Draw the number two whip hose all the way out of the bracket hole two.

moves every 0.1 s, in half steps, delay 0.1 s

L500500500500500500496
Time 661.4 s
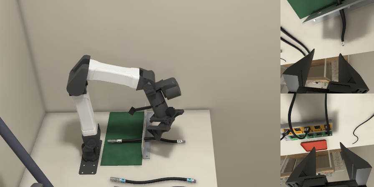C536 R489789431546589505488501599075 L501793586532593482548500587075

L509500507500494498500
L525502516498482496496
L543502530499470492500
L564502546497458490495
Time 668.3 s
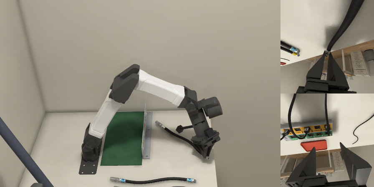C536 R489789431546589505488501599075 L539814571527585455580506560012

L501516492
hold
L505508492
hold
hold
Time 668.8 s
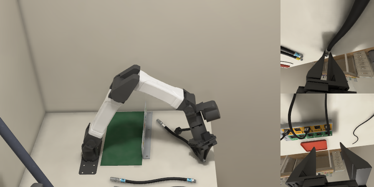C536 R489789431546589505488501599075 L538815571527584454582505557012

L505514492
L505520492499506494528
hold
hold
hold
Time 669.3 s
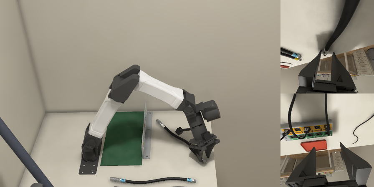C536 R489789431546589505488501599075 L540815572530584455582501557040

L489516489496504502505
L485500489
L479476486496504504507
L469442487496504502500
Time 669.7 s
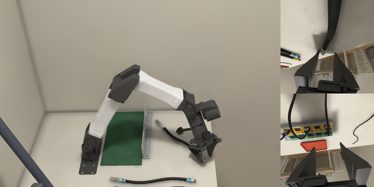C536 R489789431546589505488501599075 L541815572531583455582500557052

L459408490496504500505
L453372491495504493500
L450354493495504485503
L452366495495504485500
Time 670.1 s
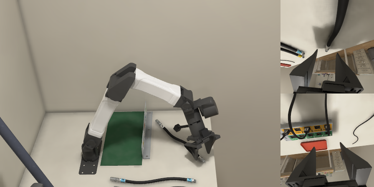C536 R489789431546589505488501599075 L536806572531583454582501557060

L454394500497504490500
L460438500
hold
hold
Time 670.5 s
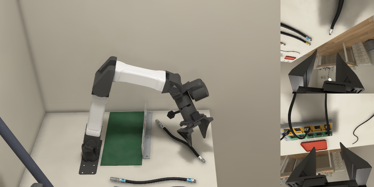C536 R489789431546589505488501599075 L532790572537580453582495556060

L486492499498502502500
hold
hold
hold
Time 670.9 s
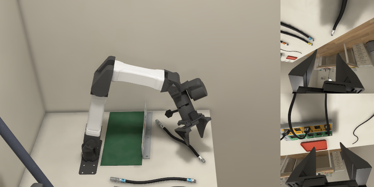C536 R489789431546589505488501599075 L531790572535581453583497556060

hold
hold
hold
hold
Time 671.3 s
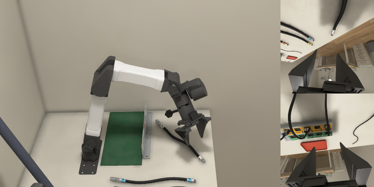C536 R489789431546589505488501599075 L531790571535581453583497556060

hold
hold
hold
hold
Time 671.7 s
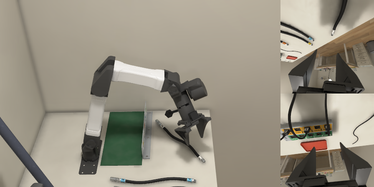C536 R489789431546589505488501599075 L531790571535581453583497556060

done
